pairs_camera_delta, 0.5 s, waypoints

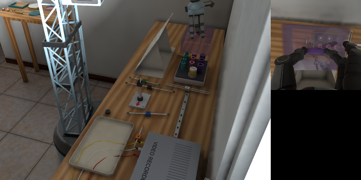R 390 -371 1605, 25 83 50, -30 56 -77, 54, tips 0 -40 175, 30 95 175, 0 37 178, -30 107 171. Camera 937, 0 -79 -61

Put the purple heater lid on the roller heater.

position x=-30 y=+59 z=-72 rotation rx=+0.0 ry=+0.5 rz=+0.6 grip=-15 thumb thumb_x=+0 thumb_y=+15 thumb_z=-3 index index_x=+0 index_y=+0 index_z=+0 middle middle_x=+0 middle_y=-22 middle_z=-5 ring ring_x=+0 ring_y=+1 ring_z=-1
